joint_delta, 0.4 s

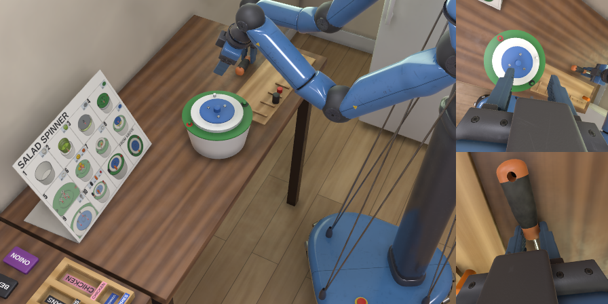R joints 42 27 53 0 -80 -100, 457 -553 17, 0 0 -100, 85 -52 0, 25. L joints -34 36 92 7 -103 19, 576 -146 336, 30 -34 -89, -34 -91 23, 56. Torso joints 832. Base. Camera 651 1219 1458, -5 -67 -74, -100 6 0

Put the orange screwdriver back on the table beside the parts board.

R498499496500505502521 L500501498500500500500 B500500500
